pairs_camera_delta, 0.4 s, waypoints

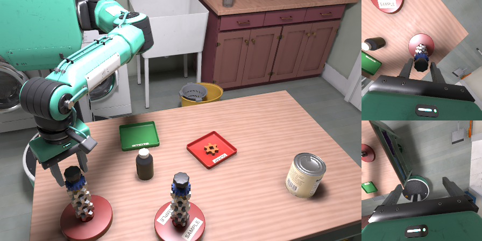R -692 -92 591, -2 76 65, -99 10 -14, 110. L -248 120 687, -2 77 64, -71 44 -55, 48. Base. Camera 737, 2 -76 -65

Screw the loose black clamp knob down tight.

R: position x=+1 y=+0 z=+0 rotation rx=-0.1 ry=-0.1 rz=+0.1 | L: position x=+0 y=+0 z=+0 rotation rx=+1.1 ry=-37.7 rz=-31.7 | base forward=+0 left=+0 turn_left=+0.0
